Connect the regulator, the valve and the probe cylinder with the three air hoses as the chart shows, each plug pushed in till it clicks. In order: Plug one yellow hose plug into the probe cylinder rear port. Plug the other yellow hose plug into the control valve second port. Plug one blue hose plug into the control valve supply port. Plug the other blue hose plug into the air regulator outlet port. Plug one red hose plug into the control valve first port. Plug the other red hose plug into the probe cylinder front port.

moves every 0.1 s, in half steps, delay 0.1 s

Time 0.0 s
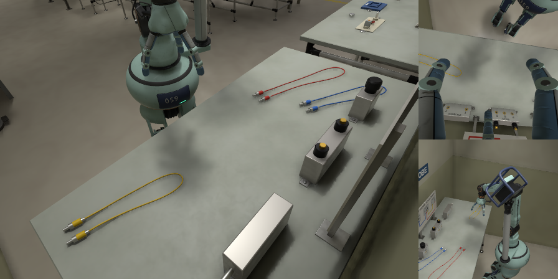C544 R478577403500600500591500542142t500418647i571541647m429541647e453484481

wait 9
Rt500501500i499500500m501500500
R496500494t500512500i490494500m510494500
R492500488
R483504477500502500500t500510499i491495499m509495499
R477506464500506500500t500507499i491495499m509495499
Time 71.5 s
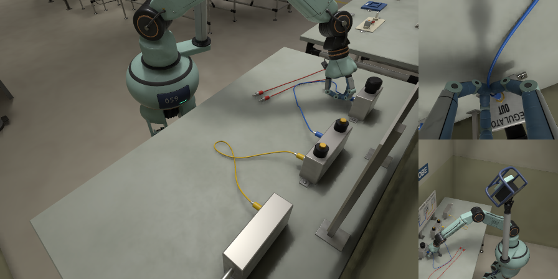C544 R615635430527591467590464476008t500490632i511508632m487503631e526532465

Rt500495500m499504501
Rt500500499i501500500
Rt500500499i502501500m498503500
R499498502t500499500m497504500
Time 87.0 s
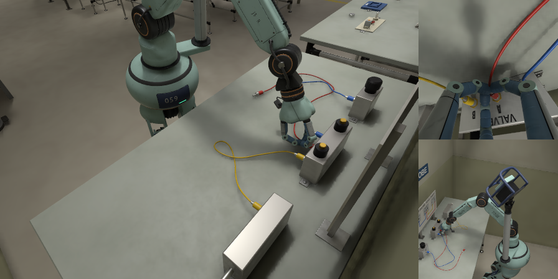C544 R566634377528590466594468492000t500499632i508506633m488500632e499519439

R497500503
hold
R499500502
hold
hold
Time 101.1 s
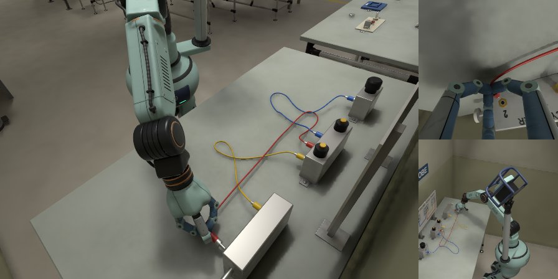C544 R494635312527591467595470494001t500499633i509509633m490505632e464537408

R467506532t500505496i495494495m505497496
R461508535t500506496i494493495m506497496
R470510529
R486514514t500505497i496494496m504498497
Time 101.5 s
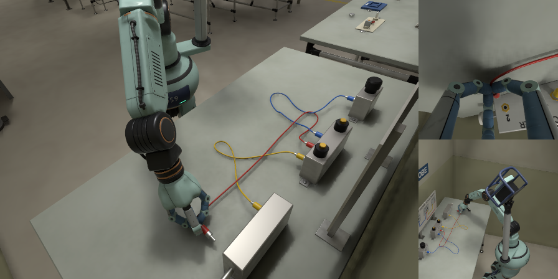C544 R487637319527590467595469494001t500499633i509509633m491505632e461531411

R497514503t500503497i497495496m503498498
Rt500494499i502498498m498501499
Rt500483501i508501499m492504500
Rt500481500i510503500m490506501
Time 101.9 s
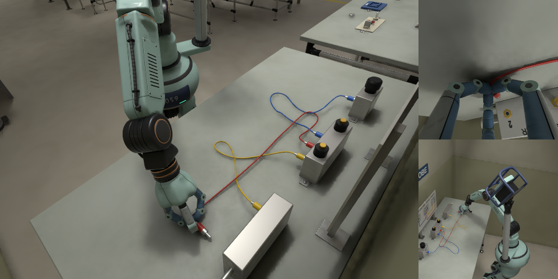C544 R486639320527591467595470494004t500496633i511508633m489506632e461531411

Rt500483499i509504500
Rt500492499i505502500
Ri501501500
hold
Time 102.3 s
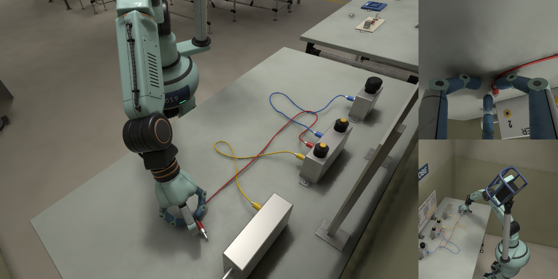C544 R486639320527591467595470494030t500477632i520511632m480511633e461531411

R500496500
R500484500
R500474500
R500468500
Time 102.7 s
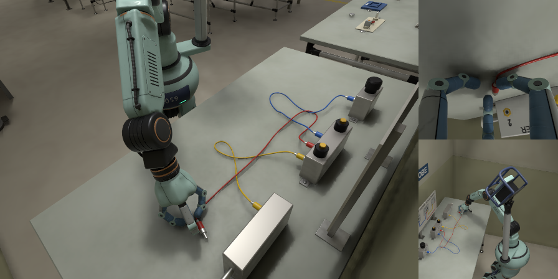C544 R486636320527591467595470494030t500477633i520512632m480511633e461530412

R500474500
R500486500
hold
hold
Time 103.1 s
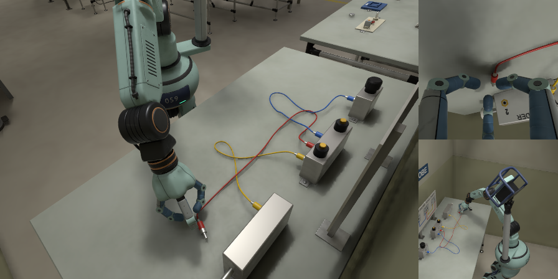C544 R486632320527591467595470494030t500477633i520512632m480511633e461528413

hold
hold
hold
R500492500
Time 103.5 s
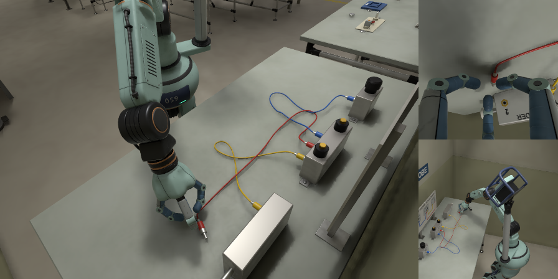C544 R486632320527591467595470494030t500477633i520512632m480511633e461528413

R500484500502504501500
R504480501505518504500
R509480503510530508500
R511486504515540512500
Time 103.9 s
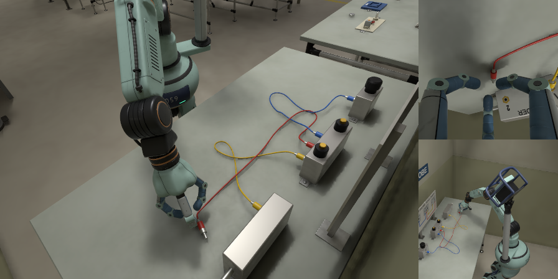C544 R486629320522592468595472484030t500477633i520512632m480511633e462526414

R513494505517548513500
R512504502517550511500
R510512502517546506500
R509520503515538506500
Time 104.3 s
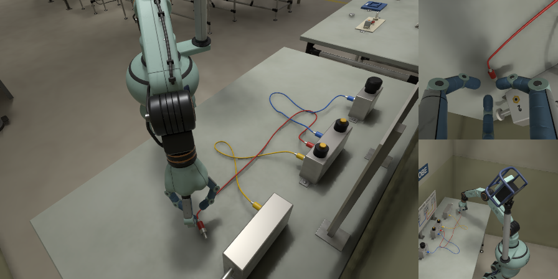C544 R489629322504597477583484446030t500477633i520512632m480511633e468531413

R507522503511528504500
R506522502506516500500
R502518501
hold
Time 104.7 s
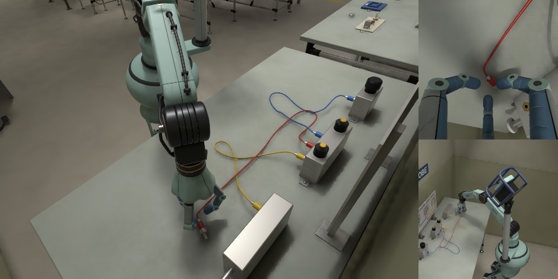C544 R490633322500598482575488435030t500477633i520512632m480511633e470536410

R500502500
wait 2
R500506500
R498514499
R496520499
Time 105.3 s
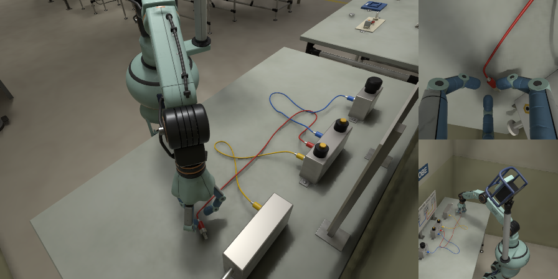C544 R490635322500598482575488435030t500477633i520512632m480511633e470537410

R496520499
R500520500
R500520500
R500516500
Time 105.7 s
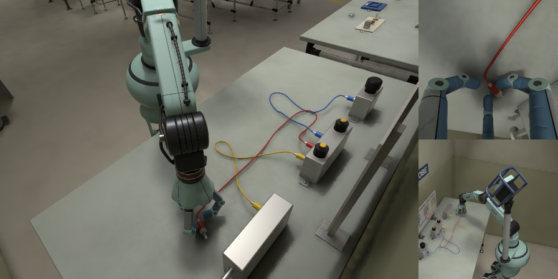C544 R489639322500598482575488435030t500477633i520512632m480511633e470539409

R500512500
hold
hold
Rt500505501i496497500m505497500
